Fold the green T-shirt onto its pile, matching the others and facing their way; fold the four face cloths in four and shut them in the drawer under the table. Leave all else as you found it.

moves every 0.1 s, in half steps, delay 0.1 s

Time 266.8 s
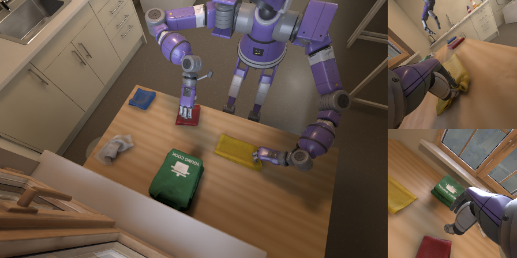C564 R481704373497600492471491405040t515519624i521574625m504574625r488575621e446651463 L561745328476596510588526461002t517465625i521447626m504449626r487452622e634691368

Li497529485m501514492
hold
L500506502500500498500t505456474m499515492
L495488503499500494500t505455474i497530484m501515492
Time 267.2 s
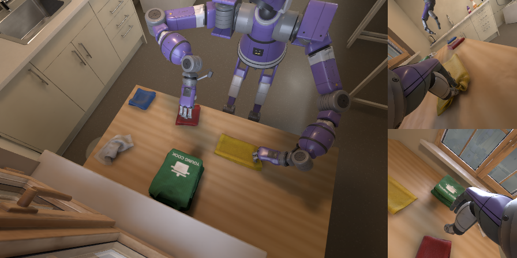C564 R481704373497600491471491405040t515519624i521574625m504574625r488575621e446651463 L561745328476596510588526461001t517464624i521447626m504449625r487452622e634691368

L491466505497500490500
L483454508495500489500
L476452513493500489500i497530484
L468458516493500489500
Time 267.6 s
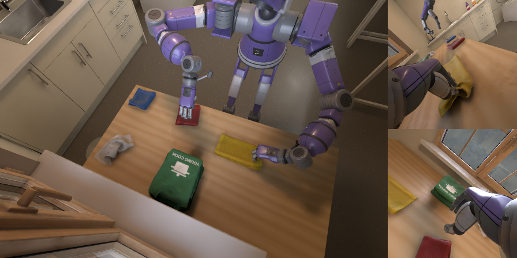C564 R481704373497600492471491405040t515519624i521574625m504574625r488575621e446651463 L558738330482598508590519460000t517464624i521447626m505449626r487452622e635687367

L461462517495500489500
L455466520496500487500e480478483
L452472524496500487500t505455473e476478483
L448478525495500489500
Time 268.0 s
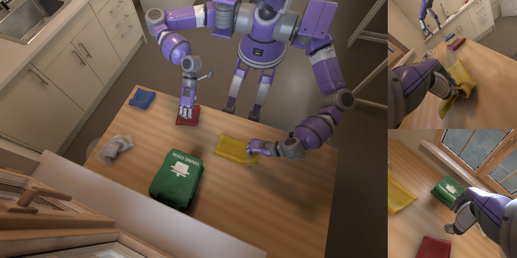C564 R481704373497600492471491405040t515519624i521574625m504574625r488575621e446651463 L551731333490599504591511460000t517464624i521448626m505449626r487452622e633684364

L446486525495500489500
L444492527495500489500
L446498525495500489500
L448508525495500489500
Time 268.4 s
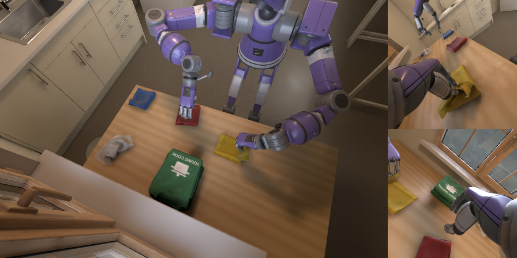C564 R481704373497600492471491405040t515519624i521574625m504574625r488575621e446651463 L539727339500600500591500459000t517464624i521448626m505450625r487453622e622681361

L448514523493500489500
L453522522493500489500
L459526521495500489500
L468530516495500489500
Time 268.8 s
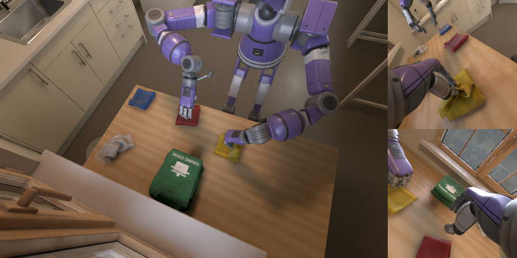C564 R481704373497600492471491405040t515519624i521574625m504574625r488575621e445651463 L528731343508600496591491460000t517464625i521448626m505450625r487453622e612682360

L472536512493500489500
L481540509493500489500e467502504
L487540506495500489500
L494524501497500494500
